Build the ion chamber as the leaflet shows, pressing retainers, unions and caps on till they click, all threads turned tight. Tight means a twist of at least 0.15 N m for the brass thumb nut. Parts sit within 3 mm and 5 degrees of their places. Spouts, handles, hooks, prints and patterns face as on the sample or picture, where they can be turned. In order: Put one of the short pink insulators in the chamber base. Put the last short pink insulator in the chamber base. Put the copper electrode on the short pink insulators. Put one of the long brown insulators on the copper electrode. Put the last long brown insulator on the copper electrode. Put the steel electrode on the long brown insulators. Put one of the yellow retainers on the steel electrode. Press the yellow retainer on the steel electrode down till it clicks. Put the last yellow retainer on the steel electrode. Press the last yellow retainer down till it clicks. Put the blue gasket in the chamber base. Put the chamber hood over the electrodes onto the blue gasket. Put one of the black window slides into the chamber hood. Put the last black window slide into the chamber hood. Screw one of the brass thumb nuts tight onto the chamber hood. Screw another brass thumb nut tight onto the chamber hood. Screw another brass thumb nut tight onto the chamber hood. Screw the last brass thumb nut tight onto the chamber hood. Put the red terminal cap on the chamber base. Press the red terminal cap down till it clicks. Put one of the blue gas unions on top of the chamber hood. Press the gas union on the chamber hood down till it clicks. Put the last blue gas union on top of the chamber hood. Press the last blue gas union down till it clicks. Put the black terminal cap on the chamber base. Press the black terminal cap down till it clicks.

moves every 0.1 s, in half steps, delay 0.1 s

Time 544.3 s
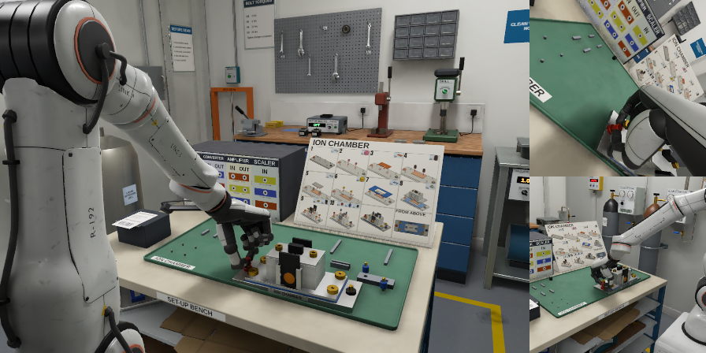C515 R484612456524597490543499590003t525548654i526583656m509562597r486559586l470557577e445492346

R499506498
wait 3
Rt500501500i500499500
Rt500501500i500499500
Rt500499500i500501500
Rt500498500i500502500
Rt500497500i500502500
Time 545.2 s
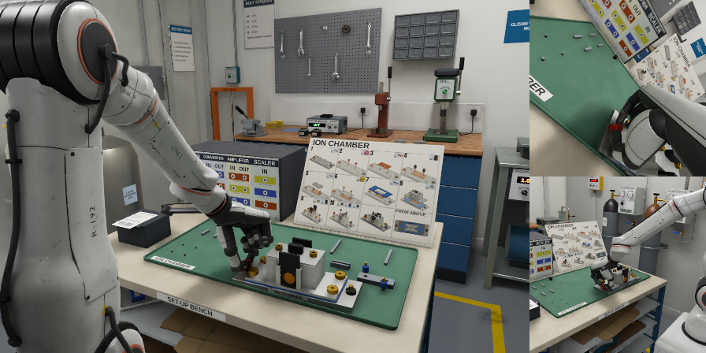C515 R484613456524597490543499590004t524548655i526584657m509562597r486559586l470557577e445492347

Ri500502500
Rt500499500i499502500m500500502r500499502l500499502
Rm500500505r500500503l500498503
R501496497m500500506r500500503l501498504
R501488497t500501500m500499505r500500503l501499503
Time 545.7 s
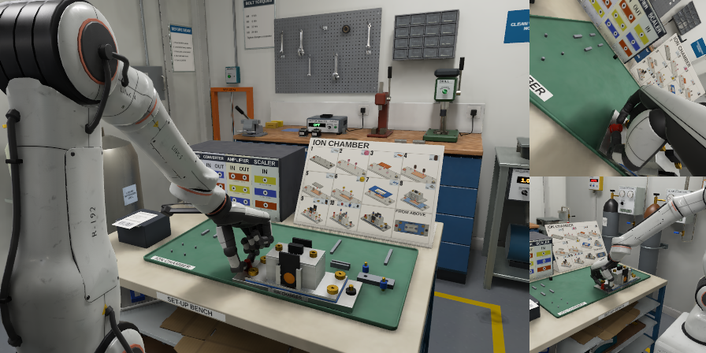C515 R484613456524597490543499590008t524545655i525587657m509562600r486558588l469556580e445492347

R502480499m500500503r500500503l501500503
R504474498m500500503r500500503
R505480496t500505500i501495500r500499504l500500502
R507488497
R507496497i500495500l500500501
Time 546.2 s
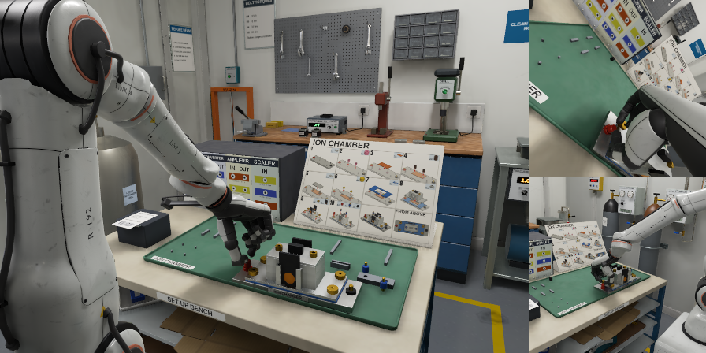C515 R485609456524597490543499590003t524549655i525585657m509561605r486558593l470555584e444491344

Rt500503500i500495500
Ri500495500
Rt500503500i501495500
Rt500504500i501494500
Rt500504500
